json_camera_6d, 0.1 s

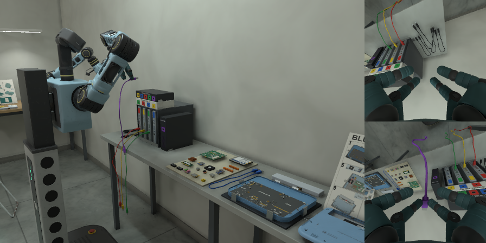R -279 -221 1471, 40 89 24, -33 -11 94, 37, tips 19 -27 111, 19 26 111, -19 12 130, -19 -13 130. L -487 -263 1875, 51 78 36, -32 -22 92, 37, tips 19 26 111, 19 -26 111, -19 -19 131, -19 18 131. Base. Camera 1324, -1 -97 -24
{"right": {"position": [-0.279, -0.221, 1.471], "rotation": [-0.858, 0.451, -0.247, -0.327, -0.108, 0.939], "gripper": 0.037, "thumb": [0.019, -0.027, 0.111], "index": [0.019, 0.026, 0.111], "middle": [-0.019, 0.012, 0.130], "ring": [-0.019, -0.013, 0.130]}, "left": {"position": [-0.487, -0.263, 1.875], "rotation": [-0.799, 0.586, -0.134, -0.317, -0.221, 0.922], "gripper": 0.037, "thumb": [0.019, 0.026, 0.111], "index": [0.019, -0.026, 0.111], "middle": [-0.019, -0.019, 0.131], "ring": [-0.019, 0.018, 0.131]}, "base": [0.000, 0.000, 0.000]}

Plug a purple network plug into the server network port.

{"right": {"position": [-0.274, -0.144, 1.480], "rotation": [-0.843, 0.407, -0.352, -0.430, -0.118, 0.895], "gripper": 0.037, "thumb": [0.019, -0.026, 0.111], "index": [0.019, 0.027, 0.111], "middle": [-0.019, -0.008, 0.120], "ring": [-0.019, 0.007, 0.120]}, "left": {"position": [-0.486, -0.263, 1.876], "rotation": [-0.800, 0.585, -0.135, -0.318, -0.221, 0.922], "gripper": 0.037, "thumb": [0.019, 0.027, 0.112], "index": [0.019, -0.026, 0.111], "middle": [-0.019, -0.018, 0.131], "ring": [-0.019, 0.018, 0.131]}, "base": [0.000, 0.000, 0.000]}
